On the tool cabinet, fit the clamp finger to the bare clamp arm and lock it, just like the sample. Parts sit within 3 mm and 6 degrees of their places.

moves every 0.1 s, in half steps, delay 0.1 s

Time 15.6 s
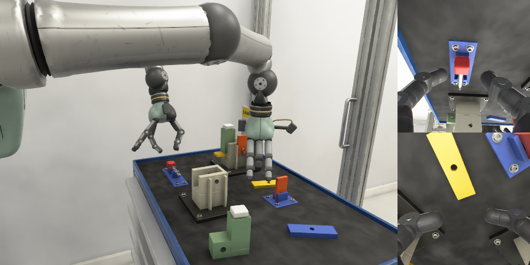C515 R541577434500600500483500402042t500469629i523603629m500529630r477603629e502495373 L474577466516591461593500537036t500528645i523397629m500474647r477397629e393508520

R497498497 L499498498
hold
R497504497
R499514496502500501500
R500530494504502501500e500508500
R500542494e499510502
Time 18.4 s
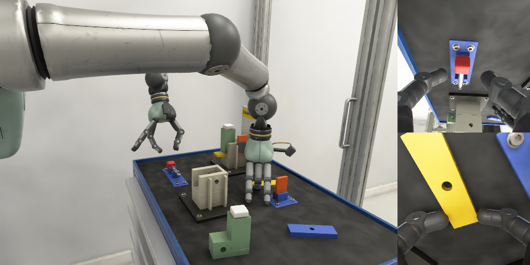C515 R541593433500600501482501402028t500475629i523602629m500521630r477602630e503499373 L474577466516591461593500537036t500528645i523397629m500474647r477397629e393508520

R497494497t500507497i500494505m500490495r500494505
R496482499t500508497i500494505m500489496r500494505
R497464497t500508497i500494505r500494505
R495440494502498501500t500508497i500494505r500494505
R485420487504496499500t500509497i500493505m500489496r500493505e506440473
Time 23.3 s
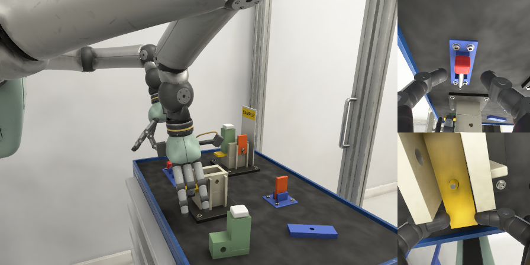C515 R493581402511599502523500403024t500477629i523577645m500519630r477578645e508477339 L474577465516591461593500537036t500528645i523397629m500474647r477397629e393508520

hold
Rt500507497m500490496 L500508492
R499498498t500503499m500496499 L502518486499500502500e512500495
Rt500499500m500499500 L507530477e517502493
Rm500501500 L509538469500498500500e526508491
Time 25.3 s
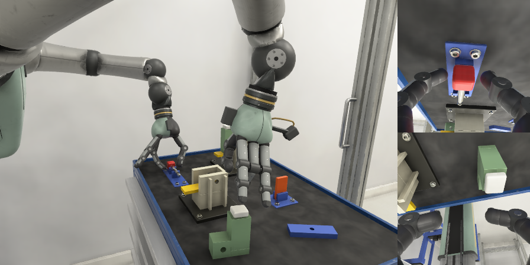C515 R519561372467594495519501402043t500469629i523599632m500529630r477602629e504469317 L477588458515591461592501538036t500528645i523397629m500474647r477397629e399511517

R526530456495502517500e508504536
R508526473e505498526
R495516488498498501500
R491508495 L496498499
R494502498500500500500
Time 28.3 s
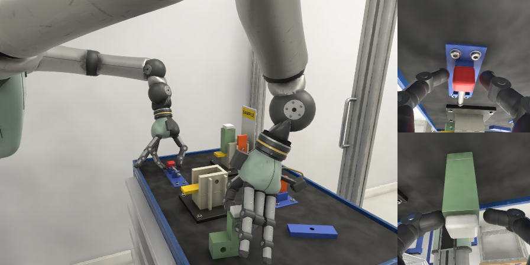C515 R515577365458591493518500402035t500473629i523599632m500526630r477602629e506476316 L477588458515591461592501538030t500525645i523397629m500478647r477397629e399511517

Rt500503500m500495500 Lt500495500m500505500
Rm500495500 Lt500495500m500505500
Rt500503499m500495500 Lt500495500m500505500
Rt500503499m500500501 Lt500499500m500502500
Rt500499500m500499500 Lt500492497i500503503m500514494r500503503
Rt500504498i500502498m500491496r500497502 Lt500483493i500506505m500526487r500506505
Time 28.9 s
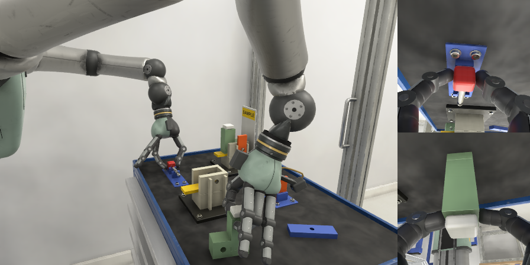C515 R515577365458591493518500402028t500476629i523599632m500521631r477602629e506476316 L477588458515591461592501538021t500521645i523397629m500482647r477397629e399511517

Rt500509495i500499501m500483490r500494505 Lt500478490i500506505m500533482r500506505
Rt500513493i500496503m500478487r500494505 Li500506505r500506505
Rt500512494i500495504m500480488r500494505 L498496499t500478490i500506505m500532483r500506505
R498490501t500513494i500494504m500479488r500494505 L498490499i500506505r500506505
R498482501i500494504r500493505 L498480499i500506504r500506504
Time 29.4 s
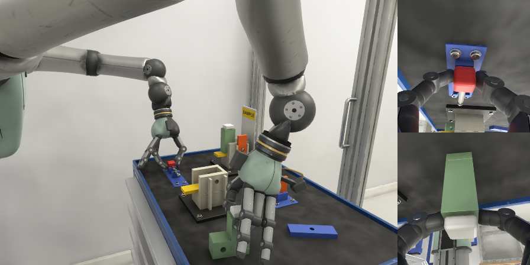C515 R515577365458591493518500402024t500477628i523594636m500519630r477595635e506476316 L477588458515591461592501538017t500519644i523406636m500484646r477406636e399511517

R497472503498504499500i500495503r500493504 L502468494
R496464505498510499500i500494504r500493504 L511458485498500499500i500503502r500503502
R497458510499516498500t500513493i500494503r500493504 L531456468i500505503r500505503
R498460514499522498500i500495503m500479487r500493504 L546460451497502497500
R499464518499528498500r500493504 L553472443
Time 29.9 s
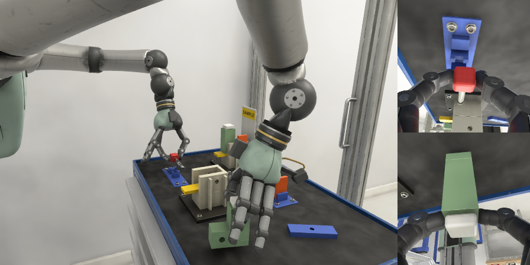C515 R515571366459591495509499400024t500477629i523584642m500519631r477585642e504473313 L482579453515590460593501538017t500519644i523413641m500484646r477413641e406507515

R496466520498532499500i500497502r500495503 L553480441
R496466520498534499500 L540488450498500499500i500502501r500502501
R494468521497536497500i500499500 L525492458
R491468522497536497500 L511496472499500498500
R491470522499536498500 L503496482i500502501r500502501
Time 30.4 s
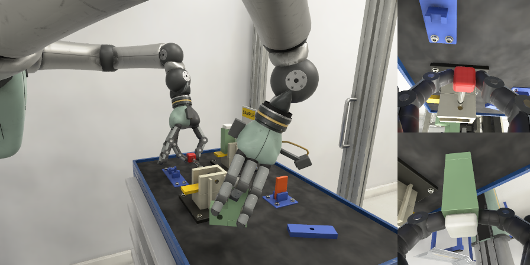C515 R514564372460591506477497403024t500477629i523581644m500519631r477579645e503474307 L494575439515589458593501537017t500519644i523416643m500484646r477416643e419507507

R493474523499536498500i500498501r500501499
R494476521498536499500
R494478521498536499500e495504484 L498500501
R494476521499538498500i500498501r500499500e492502479
R492476520499538498500e493504481
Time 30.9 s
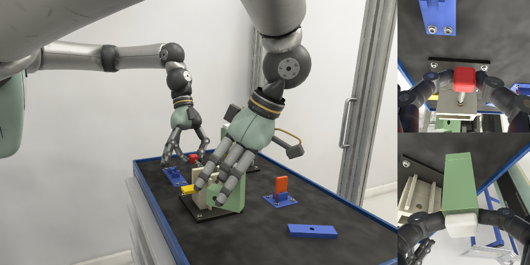C515 R513559378465592518445495416024t500477629i523580645m500519631r477579644e501476300 L495575437516589458593501537017t500519644i523418644m500484646r477418644e419507506

R490478520501536498500e495506484
R490480518500536500500e494506486
R492480519498536499500e495504488
R492482519499536498500e497506491
R490482520501536498500e496504493
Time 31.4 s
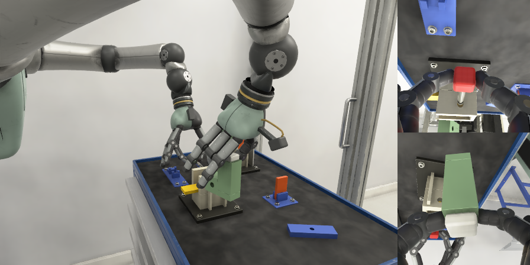C515 R512555383474593528420495440024t500477629i523579645m500519631r477578645e499478295 L495575437516589458593501537017t500519644i523418644m500484646r477418644e419507506

R490482518501536498500e495500490
R490482518499538498500
R488482517498538499500
R488484517500536500500
R491484516501536498500
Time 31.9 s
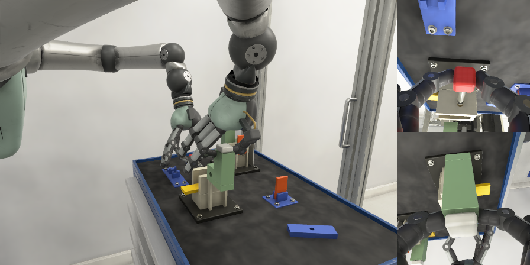C515 R510552388486593534404496472024t500477629i523579645m500519631r477578645e498479292 L495575437516589458593501537017t500519644i523418644m500484646r477418644e419507506

R491484516501536498500
R489484515501538498500
R488486517501538498500
R489486515501536498500
R489486515500536500500e505484518
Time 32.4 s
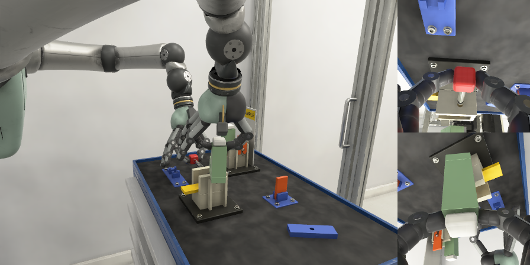C515 R509550393500593537400497507024t500477629i523579645m500519631r477578645e498478293 L495575437516589458593501537017t500519644i523418644m500484646r477418644e419507506

R489486515500536500500e506482523
R489486515501538498500e506482521
R487486515502538499500e507486525
R490486514502538499500e508484528
R490488514502536499500e508482536
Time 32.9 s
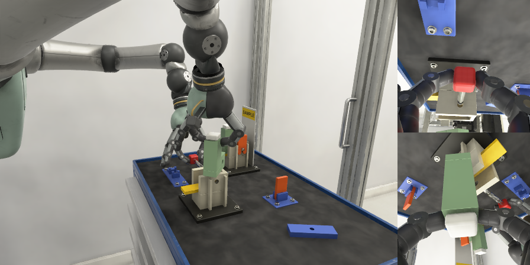C515 R507549397514592537409497541024t500477629i523579645m500519631r477578645e499474299 L495575437516589458593501537017t500519644i523418644m500484646r477418644e419507506

R490488514502536499500e508480536
R488486513502538501500e509480540
R488488513502538501500e508476544
R489490515502536499500e506476548
R490490514502536499500e506476550
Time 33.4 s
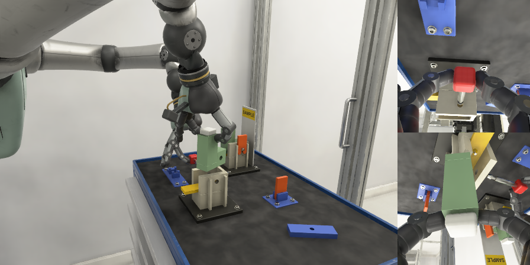C515 R506547401526591532429496570024t500477629i523579645m500519631r477578645e501468309 L495575437516589458593501537017t500519644i523418644m500484646r477418644e419507506

R490490514504536499500e504476549
R490492512504534499500e498468549
R490496512504530501500e492464546
R491498510504526501500e494474540
R491500508502520501500e500488535
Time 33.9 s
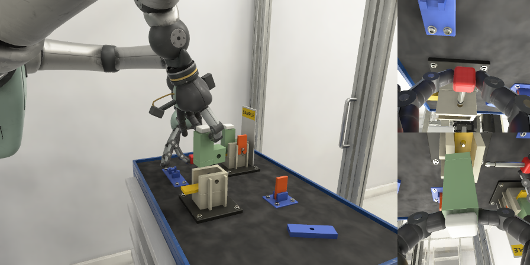C515 R505547405535590526454493588024t500477629i523579645m500519631r477578645e501461322 L495575437516589458593501537017t500519644i523418644m500484646r477418644e419507506

R494502506500514500500e502496528
R494502505502508501500e501500519
R496502501500504500500e503502511
R496498499500502500500e502502507
Re499502502
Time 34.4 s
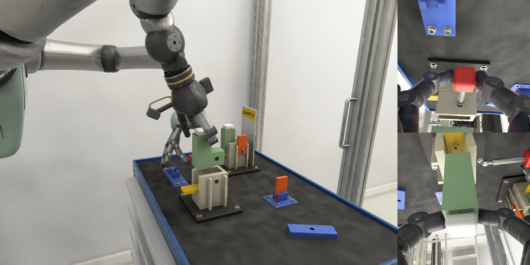C515 R504550406537590523463492593024t500477629i523579645m500519631r477578645e501460326 L495575437516589458593501537017t500519644i523418644m500484646r477418644e419507506

hold
hold
hold
R494496498501500502500
R492500498
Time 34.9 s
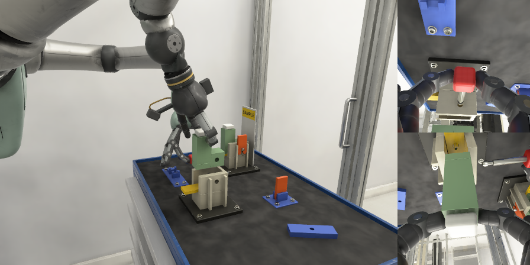C515 R504550406537590523463491593024t500477629i523579645m500519631r477578645e501461326 L494575438516589458593501537017t500519644i523418644m500484646r477418644e419507506

R493502496501500502500
R492500498
R492500498501500502500
R492500498
R495502496502500501500
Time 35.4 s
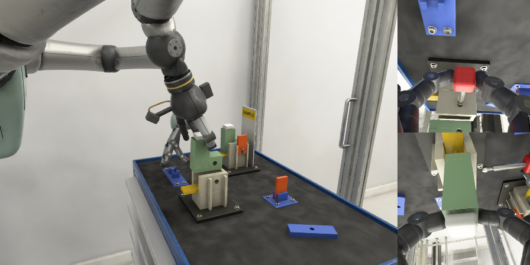C515 R503552406535591524463490593024t500477629i523579645m500519631r477578645e502463325 L495575437516589458593501537017t500519644i523418644m500484646r477418644e419507506

R494502498
R497500497
R498496493
R498494491
R496496493
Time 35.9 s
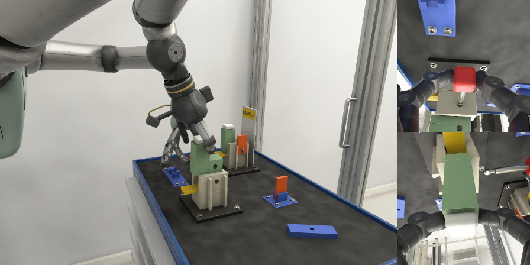C515 R504554405535590525463489592024t500477629i523579645m500519631r477578645e503464323 L495575437516589458593501537017t500519644i523418644m500484646r477418644e419507506

R495498496496500499500
R496502501494500498500
R494502505492500498500t500513493m500478486
R494502505492500498500
R494502505493500496500e498490535
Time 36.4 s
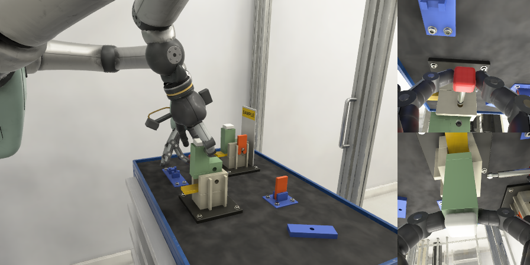C515 R503556405536591520463494593024t500477629i523579645m500519631r477578645e503463329 L494575438516589458593501537017t500519644i523418644m500484646r477418644e419507506

R493502504495500496500e492482533
R493502504494500498500e493484529
R493504502e494490521
R496504499e495494511
R496502499e498498506
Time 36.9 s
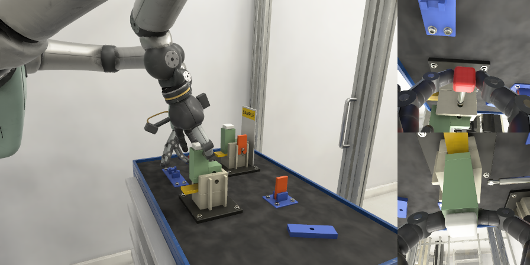C515 R503559406538591517463498593024t500477629i523579645m500519631r477578645e501460335 L494575438516589458593501537017t500519644i523418644m500484646r477418644e419507506

R496502499e501504504
R496504499e503506505
R496504499e503508505
R496504499e503508505
R495504496e501508504
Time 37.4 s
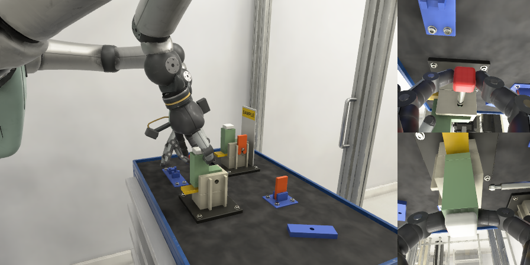C515 R503562406538591517463498593024t500477629i523579645m500518631r477578645e502461337 L494575437516589458593501537017t500519644i523418644m500484646r477418644e419507506

R496502499e501506502
R496500499e501506502
Re502504501
R496498499500500500500
hold
hold
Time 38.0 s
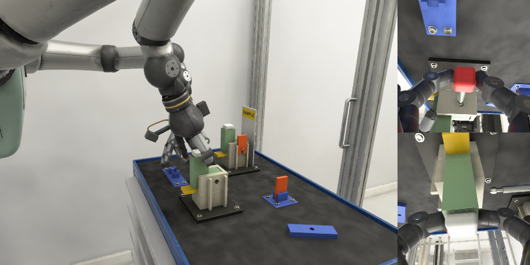C515 R503563406538591517463498593024t500477629i523579645m500519630r477578645e502462337 L494575437516589458593501537017t500519644i523418644m500484646r477418644e419507506

R498504499t500510496m500482490
Rt500503505i500505497m500490501r500505498
Rt500483517i500512493m500513516r500514493
Rt500459518i500514492m500542518r500517490
Rt500452510i500513491m500549511r500515490
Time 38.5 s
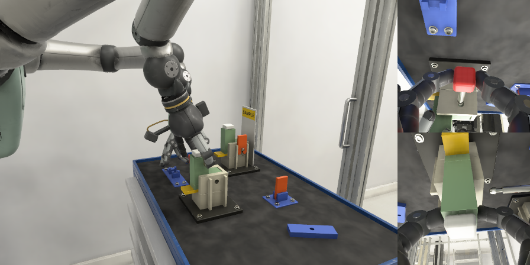C515 R503563407538591517463498593075t500452647i523591638m500545649r477592637e503462337 L494575438516589458593501537017t500519644i523418644m500484646r477418644e419507506

Rt500467501i500513490r500511492
Rt500485498i500510492m500518498r500508493
Rt500492498m500510498
Rt500495498r500502498
Rt500496498r500502498
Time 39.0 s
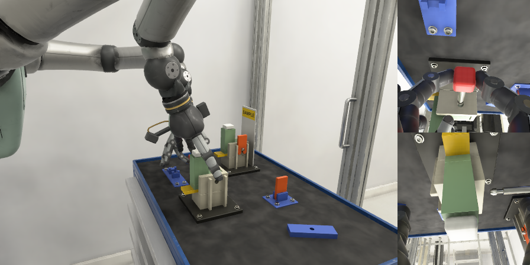C515 R503563406538591517463498593126t500426646i523602630m500573647r477599632e503462337 L494575437516589458593501537017t500519644i523418644m500484646r477418644e419507506

Rt500498499 L499498496498498499500
L500500492498496499500
L499500489500496500500
Rr500503498 L499498489500498500500
L501498490
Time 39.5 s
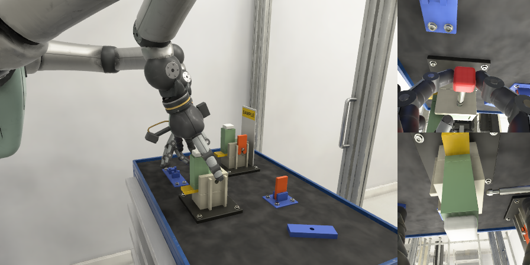C515 R503563406538591517463498593126t500424645i523602629m500574647r477599633e503462337 L495575436517589458592501539017t500519644i523418644m500484646r477418644e420508506

Rr500504496 L503498490
L503498490
L501498490
L501498490
R496498499 L500498492
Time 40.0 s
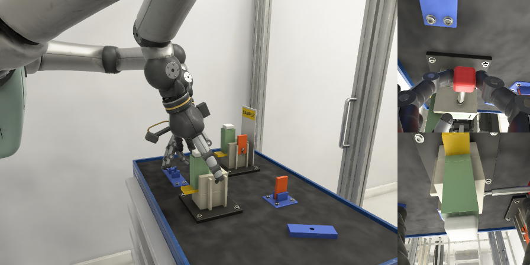C515 R503563406538591517463498593126t500424645i523602629m500574647r477602629e503462337 L496576433517589458592501539017t500519644i523418644m500484646r477418644e422508504

L499498496
hold
hold
R490488497t500503500m500498499
R483476493t500506500m500494499
R472456487500496500500t500509500m500491500
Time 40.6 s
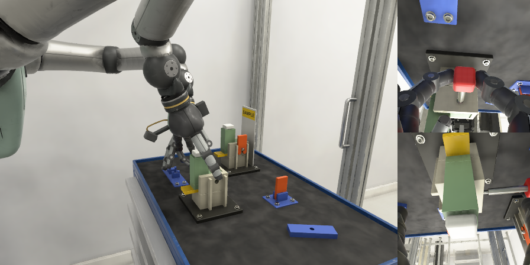C515 R501560405538591516464498593123t500428645i523597634m500569647r477602629e502461337 L496575433517589457592501539017t500519644i523418644m500484646r477416642e422508504

R464438481498490501500t500510500m500491500e478460468
R475430480495478503500t500510500m500490500e478464443
R498436479493468504500t500509500m500490500e483482424
R527454481489458507500t500507500m500489500e493506419
R550472486489450507500t500506500m500489500e501522429
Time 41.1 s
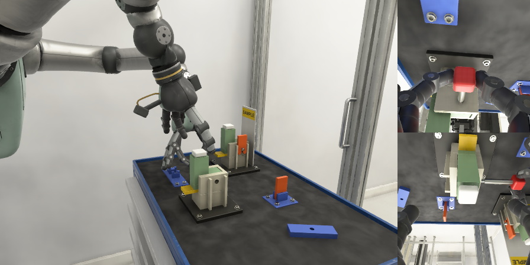C515 R499546401531593519443502582096t500441645i523602630m500555647r477602629e497455322 L496575433517589457592501539017t500519644i523418644m500484646r477418644e422508504

R563490492489446507500t500506500m500489500
R568500496490446505500t500507500m500489500
R569508500493448504500t500508499m500489500
R571512501495448503500t500509499m500488500
R571516501497448503500t500509500m500489500e510520501
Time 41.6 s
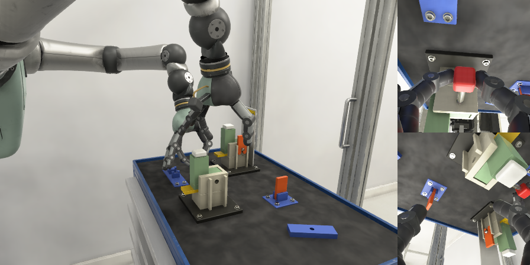C515 R518547400515596523411503545070t500450645i523602629m500538647r477602629e499463311 L496576433517589458592501539017t500519644i523418644m500484646r477418644e422508504

R573520501499450502500t500509500m500495500e510516514
R574524506499450502500t500509500m500496500
R574528506502450501500t500509500
R575532508502450501500t500510500
R572534509504454501500t500502500m500495499e524532551
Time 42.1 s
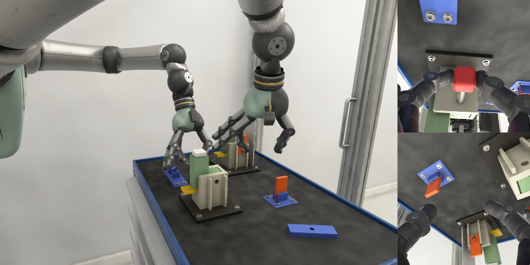C515 R539554401500596526400500498050t500463645i523602629m500531647r477602629e503467318 L496576433517589458592501539017t500519644i523418644m500484646r477418644e422508504

R567536512506456500500t500509498i500497503m500484496r500497503e523534555
R561540512506460500500t500502500i500501500m500501500r500501500e522540559
R548540515504466499500t500503500m500505501e519544560
R533538514504476499500
R515528513502486499500
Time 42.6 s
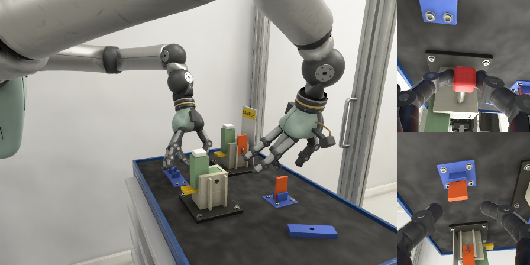C515 R554565405489595529406500465044t500467645i523601630m500529646r477602630e508477331 L496576433517589458592501539017t500519644i523418644m500484646r477418644e422508504

R502518509t500501500i500502498
R496508505
R496500501501500498500
hold
hold
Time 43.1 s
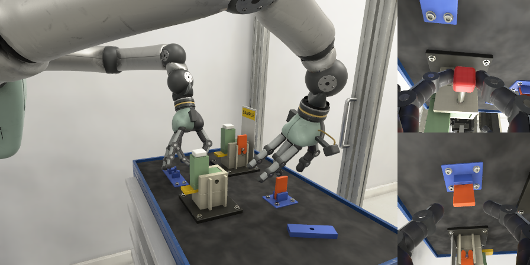C515 R555568406489595529407501462044t500468645i523601631m500530647r477602630e509479333 L496575433517589458592501539017t500519644i523418644m500484646r477418644e422508504

R496506505 L500498494500498500500
R493514510500502500500 L502500488
R488524517 L506500481
R487532521 L508500475499500502500
R490530520 L508500473
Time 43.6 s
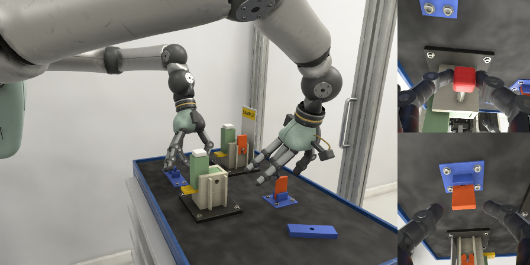C515 R554573410489595529407500463044t500468645i523601631m500530647r477602630e509482336 L498576429517589458592502540017t500519644i523418644m500484646r477418644e425508502

R492522514 L510498474499498502500
R491514510 L511498472
R493510504 L511498472499500502500
R496504501 L508498473
L509498476
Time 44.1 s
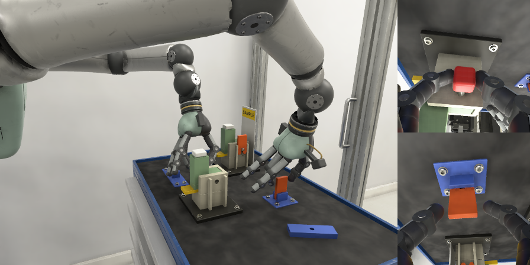C515 R552577412489595529407500463044t500468645i523601631m500530647r477602630e510484337 L501576421515589457592504540017t500519644i523418644m500484646r477418644e431508496

L508500481
L505498485
L503498490e507494492
L502498492
hold
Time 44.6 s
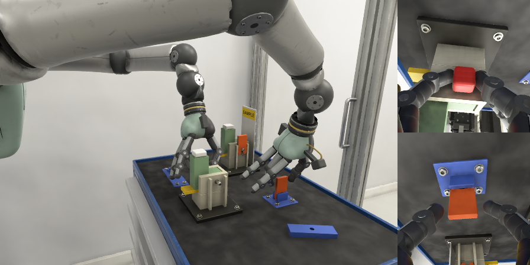C515 R552577412489595529407501463044t500468645i523601631m500530647r477602630e510484337 L503576417515589457592504540017t500519644i523418644m500484646r477418644e433507493

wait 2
Rt500503500i500502498m500497500r500501499
Rt500505500m500495500
Rm500495500
Rt500505500i500502498m500495500
Rt500505500m500495500
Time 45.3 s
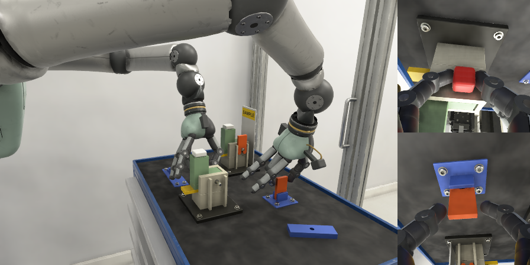C515 R552577412489595529407501463035t500472645i523601631m500525647r477601631e510484338 L503576417515589457592504540017t500519644i523418644m500484646r477418644e433507493

Rt500505500m500495500
Rt500505500m500495500
Rt500504499i500502498m500493498
Rt500512496i500499500m500480492r500499501
Rt500521491i500496503m500468484r500496504
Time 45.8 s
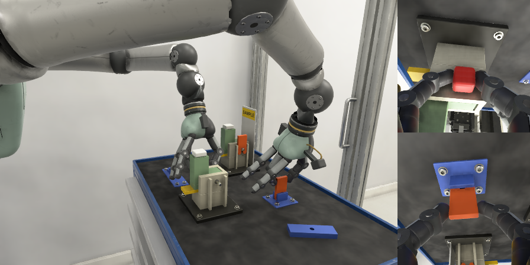C515 R552577412489595529407501463027t500476645i523599633m500521646r477601631e510484337 L503576417515589457592504540017t500519644i523418644m500484646r477418644e433507493

R498492499t500522490i500495504m500467483r500493506
R498482499t500523491i500496503m500467484r500493506
R498472501i500497502m500466484r500494505
R498462499i500498501r500495504
R490448497
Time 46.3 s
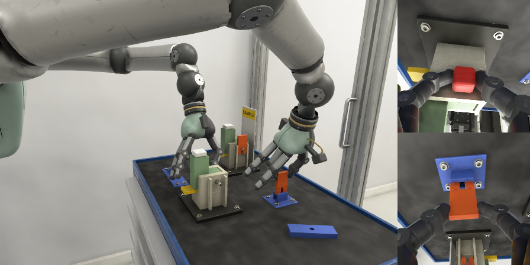C515 R552571412489595529407501463025t500478644i523587641m500521646r477591639e509482337 L503576417515589457592504540017t500519644i523418644m500484646r477418644e433507493

R477434493
R454428486
R430432477502500501500i500503498r500499500
R413440469
R403452468502500501500
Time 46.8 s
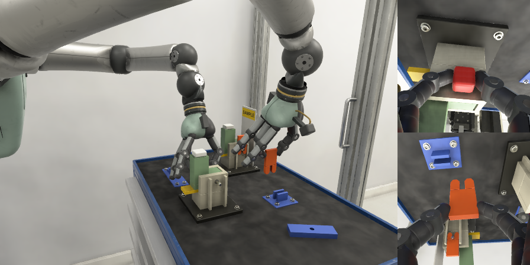C515 R538555407490595530407501464025t500478644i523585643m500521646r477585642e506472322 L503576417515589457592504540017t500519644i523418644m500484646r477418644e433507493

R400468470e482490434
R400480470501498502500e483496440
R410492473e486502450
R428502476501500502500e489506461
R448512484
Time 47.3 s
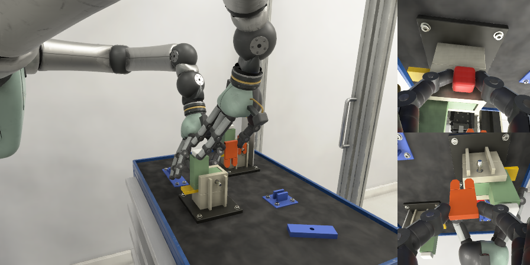C515 R514551400489594532407502463025t500478644i523585643m500521646r477583644e501472305 L503576417515589457592504540017t500519644i523418644m500484646r477418644e433508493

R473516492
R490512499
R496506501
hold
hold
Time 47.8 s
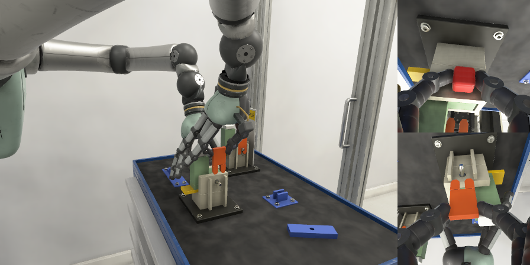C515 R511553398489594532407501463025t500478644i523585643m500521646r477583644e501473304 L503576417515589457592504540017t500519644i523418644m500484646r477418644e433508493

hold
R498500499
R500504500501498502500
R500508500501498504500
R499510502501500504500
R499510502501500502500
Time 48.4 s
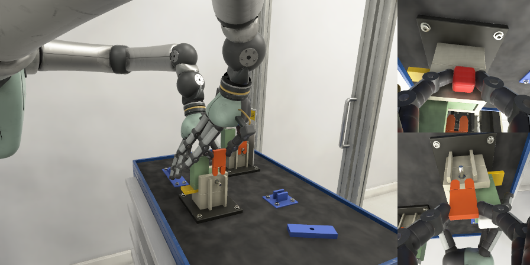C515 R511555399486594532407499463025t500478644i523585643m500521646r477583644e502475304 L503576417515589457592504540017t500519644i523418644m500483646r477418644e433508493

R498508501
R496508501
R495508503
R497510503
R497510503
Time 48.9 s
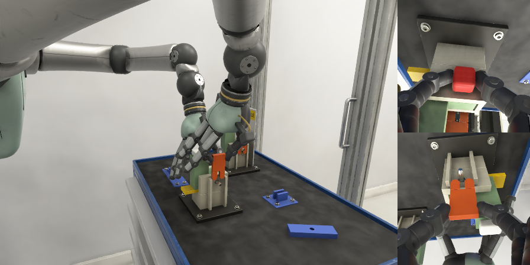C515 R511559399486593533407499463025t500478644i523585642m500521646r477583644e502476304 L503576417515589457592504540017t500519644i523418644m500483646r477418644e433508493

R497508503
R498508501
R496510501
R496510501501500498500
R496510499500500494500
